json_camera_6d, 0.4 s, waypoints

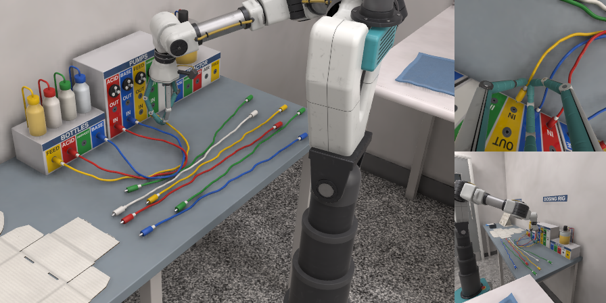R -192 -92 1888, -11 79 60, -61 42 -67, 2, tips 0 -13 200, 5 2 201, -3 3 200. Base. Camera 1795, 3 -83 -55
{"arm": {"position": [-0.192, -0.092, 1.888], "rotation": [0.786, 0.439, -0.436, -0.609, 0.423, -0.671], "gripper": 0.002, "thumb": [0.000, -0.013, 0.200], "index": [0.005, 0.002, 0.201], "middle": [-0.003, 0.003, 0.200]}, "base": [0.000, 0.000, 0.000]}

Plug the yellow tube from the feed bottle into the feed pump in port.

{"arm": {"position": [-0.198, -0.090, 1.895], "rotation": [0.788, 0.442, -0.430, -0.606, 0.425, -0.673], "gripper": 0.002, "thumb": [0.000, -0.004, 0.196], "index": [-0.008, -0.004, 0.195], "middle": [0.009, -0.005, 0.195]}, "base": [0.000, 0.001, 0.000]}
